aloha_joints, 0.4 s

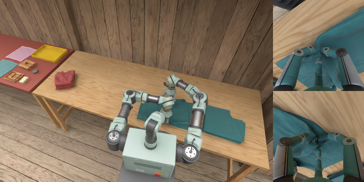R joints 102 14 -109 67 -102 97 -80, 602 -88 59, 0 0 -100, 17 -99 0, 60, tips 0 -38 147, 33 19 147, -33 19 147. L joints 87 3 -87 102 -130 114 145, 401 -71 28, -1 0 -100, 9 100 0, 5, tips 0 12 143, 7 -3 142, -10 -5 143. Torso joints 243. Base. Camera -390 -35 1226, 66 16 -74, 20 -98 -3
[1.520, 0.059, -1.518, 1.773, -2.269, 1.995, 2.529, 0.03, 0.000, 0.012, 0.143, 0.007, -0.003, 0.142, -0.010, -0.005, 0.143, 1.782, 0.244, -1.898, 1.161, -1.784, 1.686, -1.395, 0.42, 0.000, -0.038, 0.147, 0.033, 0.019, 0.147, -0.033, 0.019, 0.147, 0.243, 0.000, 0.000, 0.000]

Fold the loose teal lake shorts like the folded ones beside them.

[1.520, 0.059, -1.518, 1.773, -2.269, 1.995, 2.529, 0.11, 0.000, -0.009, 0.130, -0.016, 0.009, 0.123, 0.017, 0.010, 0.122, 1.774, 0.233, -1.889, 1.117, -1.791, 1.705, -1.146, 0.42, 0.000, -0.038, 0.147, 0.032, 0.018, 0.147, -0.033, 0.019, 0.147, 0.243, 0.000, 0.000, 0.000]
